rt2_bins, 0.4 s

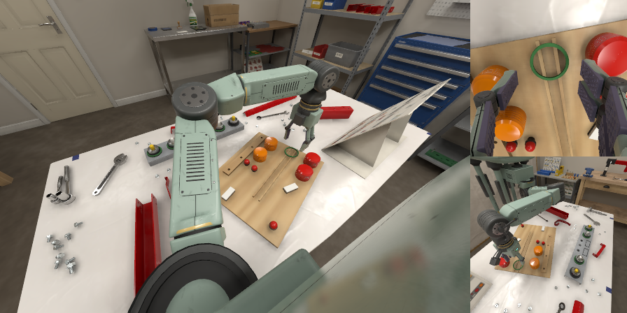R 519 -476 83, 0 0 -100, -98 -21 0, 72. Base. Head -29 48. Camera 225 -38 505, 59 -32 -74, -48 -88 0

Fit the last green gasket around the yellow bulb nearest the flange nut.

0 127 128 98 128 128 148 115 128 128 128 128 128
